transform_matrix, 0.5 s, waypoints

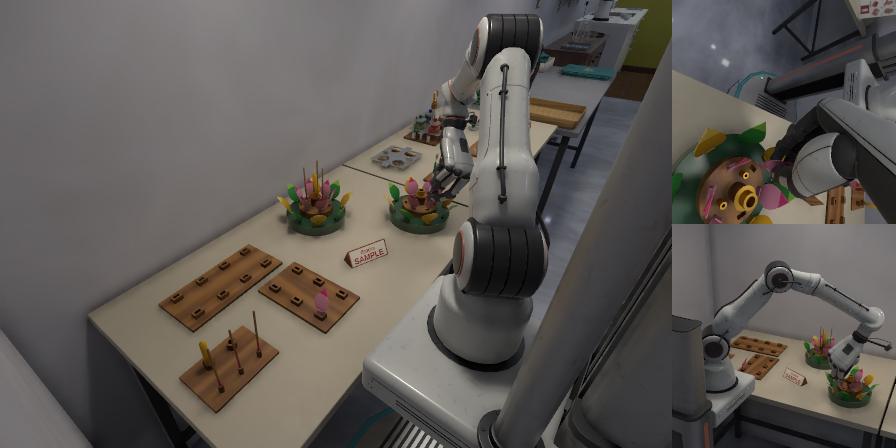R 365 -428 127, 40 23 -89, -87 41 -28, 0, tips 21 56 176, 33 76 178, 9 74 178, -14 61 79, -31 59 73. Base. Camera -41 508 698, 53 -62 -57, -76 -65 -1
matrix: -0.298 -0.869 0.395 0.365 -0.882 0.409 0.234 -0.428 -0.365 -0.279 -0.888 0.127; gripper: 0.000; thumb: 0.021 0.056 0.176; index: 0.033 0.076 0.178; middle: 0.009 0.074 0.178; ring: -0.014 0.061 0.079; little: -0.031 0.059 0.073
base: 0.000 0.000 0.000

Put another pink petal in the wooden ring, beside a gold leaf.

matrix: -0.270 -0.886 0.377 0.370 -0.896 0.375 0.239 -0.433 -0.353 -0.274 -0.895 0.126; thumb: 0.021 0.067 0.173; index: 0.032 0.072 0.176; middle: 0.008 0.069 0.175; ring: -0.015 0.061 0.079; little: -0.030 0.059 0.073
